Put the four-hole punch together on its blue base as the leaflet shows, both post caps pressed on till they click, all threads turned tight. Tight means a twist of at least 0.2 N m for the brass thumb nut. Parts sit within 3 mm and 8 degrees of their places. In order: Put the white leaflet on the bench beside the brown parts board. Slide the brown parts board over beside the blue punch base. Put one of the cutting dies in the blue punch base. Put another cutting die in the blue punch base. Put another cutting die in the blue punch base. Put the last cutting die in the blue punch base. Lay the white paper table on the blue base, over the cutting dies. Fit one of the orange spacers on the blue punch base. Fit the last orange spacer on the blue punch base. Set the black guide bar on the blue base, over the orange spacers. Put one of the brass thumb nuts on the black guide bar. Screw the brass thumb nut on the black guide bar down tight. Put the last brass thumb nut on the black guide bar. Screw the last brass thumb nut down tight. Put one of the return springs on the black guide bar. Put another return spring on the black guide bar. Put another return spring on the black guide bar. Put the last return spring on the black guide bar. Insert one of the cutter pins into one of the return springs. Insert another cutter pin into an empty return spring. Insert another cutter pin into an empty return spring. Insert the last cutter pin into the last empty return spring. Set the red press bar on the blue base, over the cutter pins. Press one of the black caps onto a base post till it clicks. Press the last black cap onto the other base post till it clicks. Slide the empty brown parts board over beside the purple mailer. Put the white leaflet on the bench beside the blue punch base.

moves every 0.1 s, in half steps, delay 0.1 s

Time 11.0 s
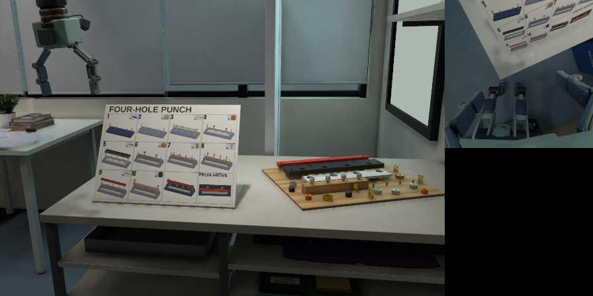C515 R404529513507599508594496467138e338429454

B500498501
hold
B500497502
B501495504
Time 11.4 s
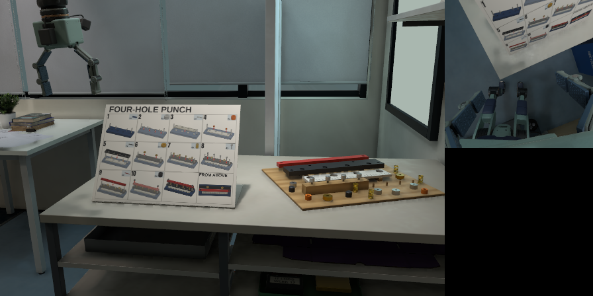C515 R405529513507599508595496468138e338429453

B502492507
B503489509
B503486510
B504483512
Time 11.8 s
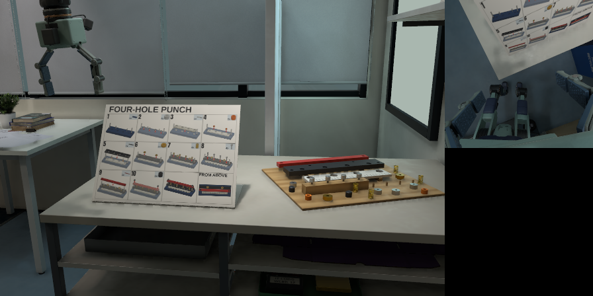C515 R407529513507599508595496470138e341429452

B505480515
B505477517
B506475519
B507473520
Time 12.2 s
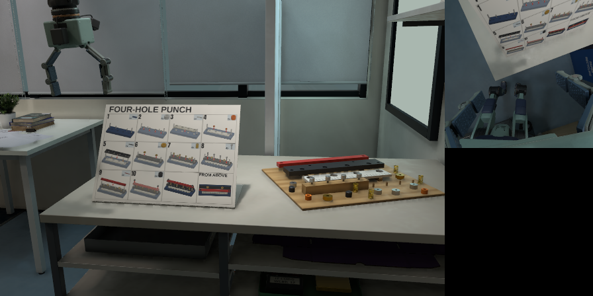C515 R412529513506599508597496474138e349429449

B507471522
B508469524
B508468525
B509466525
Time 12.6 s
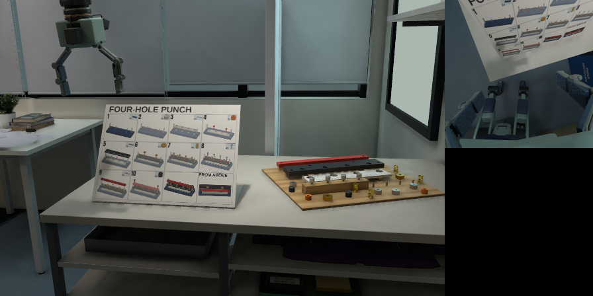C515 R419529514506599508598496481138e360429446

B509464527
B509463528
B510462529
B510462529
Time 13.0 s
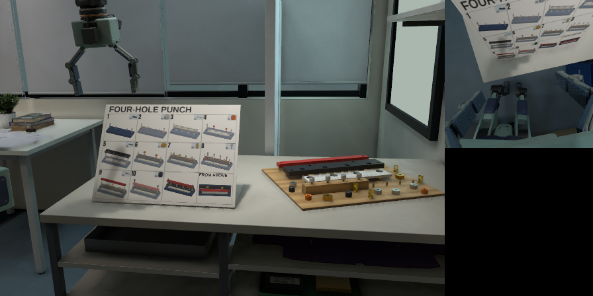C515 R427529515505599509599496489138e374429442

B510461529
B510460530
B510461530
B510461530
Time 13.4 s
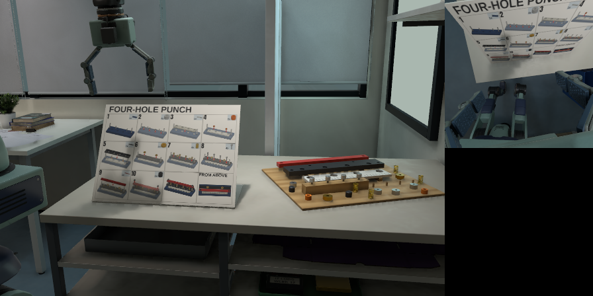C515 R437529517504599509600496498138e390429440

B510462529
B510462529
B509463528
B509464527
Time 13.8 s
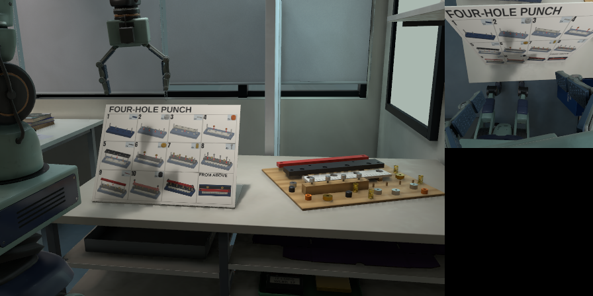C515 R445529520503599510600496506138e406429440

B509465526
B508467525
B508469523
B507471522
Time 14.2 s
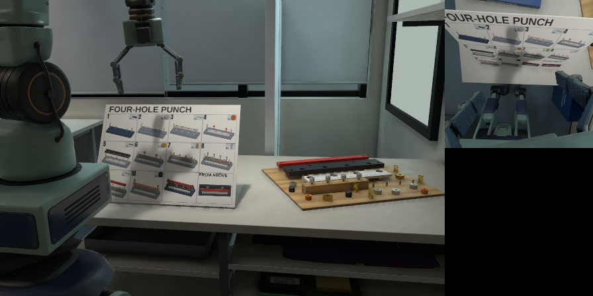C515 R453529524503599510599496515138e420429440

B507473520
B506476518
B505478517
B504481515
